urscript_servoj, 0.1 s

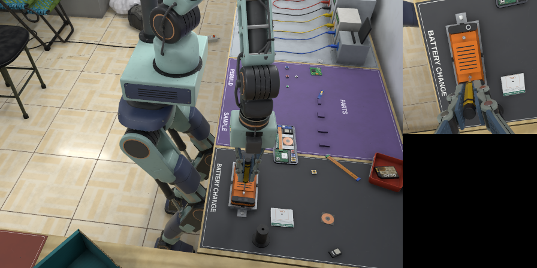R joints 25 26 -36 118 23 43 8, 266 -343 115, 0 0 -100, 99 12 0, 13. Torso joints 348. Base. Camera 246 -943 856, -11 69 -72, 99 15 0
servoj([0.4343, 0.4600, -0.6332, 2.0604, 0.3946, 0.7461, 0.1327])
rq_move(230)
set_torso([0.348])
set_base([0.000, 0.000, 0.0000])

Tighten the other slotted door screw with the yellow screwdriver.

servoj([0.4328, 0.4606, -0.6344, 2.0612, 0.3951, 0.7451, 0.1353])
rq_move(255)
set_base([0.000, 0.000, 0.0002])
